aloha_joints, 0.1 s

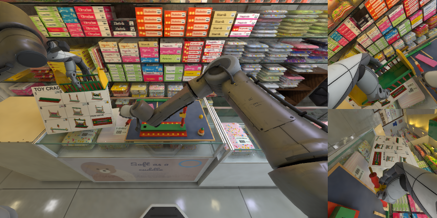R joints 97 18 -113 98 12 -38 71, 609 207 974, 54 0 -84, 19 97 12, 13, tips 16 36 134, 26 65 135, 6 66 135, -11 46 60. L joints 53 80 -23 128 73 -94 60, 578 360 1236, -1 0 -100, -100 -9 1, 50, tips 13 -17 133, 26 -87 135, 7 -81 135, -11 -47 60. Torso joints 775. Base. Head 0 43. Camera 140 3 1479, 73 0 -68, 0 -100 0
[0.921, 1.400, -0.405, 2.233, 1.277, -1.638, 1.051, 0.48, 0.013, -0.017, 0.133, 0.026, -0.087, 0.135, 0.007, -0.081, 0.135, -0.011, -0.047, 0.060, 1.688, 0.312, -1.977, 1.708, 0.205, -0.669, 1.235, 0.13, 0.016, 0.036, 0.134, 0.026, 0.065, 0.135, 0.006, 0.066, 0.135, -0.011, 0.046, 0.060, 0.775, 0.000, 0.000, 0.000, 0.000, 0.749]

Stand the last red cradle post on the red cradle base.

[0.919, 1.401, -0.405, 2.235, 1.275, -1.637, 1.051, 0.34, 0.010, -0.031, 0.132, 0.026, -0.077, 0.134, 0.007, -0.080, 0.135, -0.011, -0.047, 0.060, 1.636, 0.350, -1.921, 1.756, 0.178, -0.736, 1.321, 0.00, 0.017, 0.048, 0.131, 0.025, 0.060, 0.133, 0.007, 0.060, 0.133, -0.011, 0.046, 0.061, 0.776, 0.000, 0.000, 0.000, 0.003, 0.749]
